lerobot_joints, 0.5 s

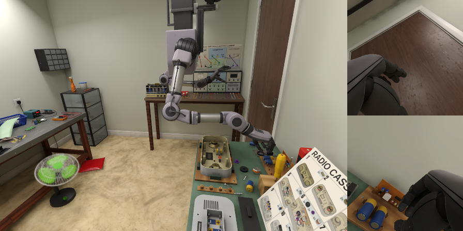R joints -17 26 108 15 -36 13, 450 -391 106, 28 1 -96, 96 0 28, 14, tips 15 33 124, 22 61 125, 5 61 126, -11 40 66, -27 38 60. L joints -52 10 140 10 30 0, 311 270 381, 98 -14 -16, -17 -4 -98, 96, tips 15 12 123, 26 -105 124, 5 -106 125, -16 -106 122, -40 -102 103. Torso joints 587. Base. Camera 169 -1213 590, -20 91 -35, 98 19 -4
{"right_j1.pos": -16.9, "right_j2.pos": 26.3, "right_j3.pos": 107.7, "right_j4.pos": 15.1, "right_j5.pos": -36.4, "right_j6.pos": 12.8, "right_grip.pos": 14, "right_thumb_x.pos": 15.2, "right_thumb_y.pos": 32.7, "right_thumb_z.pos": 124.4, "right_index_x.pos": 21.7, "right_index_y.pos": 61.4, "right_index_z.pos": 125.2, "right_middle_x.pos": 5.0, "right_middle_y.pos": 61.4, "right_middle_z.pos": 125.6, "right_ring_x.pos": -11.3, "right_ring_y.pos": 39.8, "right_ring_z.pos": 66.2, "right_little_x.pos": -27.1, "right_little_y.pos": 37.9, "right_little_z.pos": 59.9, "left_j1.pos": -52.0, "left_j2.pos": 9.8, "left_j3.pos": 140.0, "left_j4.pos": 9.9, "left_j5.pos": 29.8, "left_j6.pos": 0.0, "left_grip.pos": 100, "left_thumb_x.pos": 15.0, "left_thumb_y.pos": 12.0, "left_thumb_z.pos": 123.1, "left_index_x.pos": 25.9, "left_index_y.pos": -105.5, "left_index_z.pos": 124.4, "left_middle_x.pos": 5.0, "left_middle_y.pos": -106.2, "left_middle_z.pos": 125.3, "left_ring_x.pos": -16.1, "left_ring_y.pos": -106.4, "left_ring_z.pos": 121.7, "left_little_x.pos": -39.7, "left_little_y.pos": -102.0, "left_little_z.pos": 103.2, "t1.pos": 587.0, "forward.pos": 0.0, "left.pos": 0.0, "turn_left.pos": 0.0}

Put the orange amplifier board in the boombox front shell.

{"right_j1.pos": -1.0, "right_j2.pos": 20.9, "right_j3.pos": 93.2, "right_j4.pos": 18.6, "right_j5.pos": -33.1, "right_j6.pos": 2.4, "right_grip.pos": 15, "right_thumb_x.pos": 15.2, "right_thumb_y.pos": 32.3, "right_thumb_z.pos": 124.5, "right_index_x.pos": 21.6, "right_index_y.pos": 61.9, "right_index_z.pos": 125.9, "right_middle_x.pos": 5.0, "right_middle_y.pos": 61.6, "right_middle_z.pos": 125.6, "right_ring_x.pos": -11.3, "right_ring_y.pos": 39.8, "right_ring_z.pos": 66.3, "right_little_x.pos": -27.1, "right_little_y.pos": 37.9, "right_little_z.pos": 60.0, "left_j1.pos": -52.1, "left_j2.pos": 10.0, "left_j3.pos": 140.0, "left_j4.pos": 9.9, "left_j5.pos": 30.0, "left_j6.pos": 0.1, "left_grip.pos": 100, "left_thumb_x.pos": 15.0, "left_thumb_y.pos": 11.9, "left_thumb_z.pos": 123.1, "left_index_x.pos": 25.9, "left_index_y.pos": -105.4, "left_index_z.pos": 124.4, "left_middle_x.pos": 5.0, "left_middle_y.pos": -106.2, "left_middle_z.pos": 125.3, "left_ring_x.pos": -16.1, "left_ring_y.pos": -106.4, "left_ring_z.pos": 121.7, "left_little_x.pos": -39.7, "left_little_y.pos": -102.0, "left_little_z.pos": 103.2, "t1.pos": 587.0, "forward.pos": 0.0, "left.pos": 0.0, "turn_left.pos": 0.0}
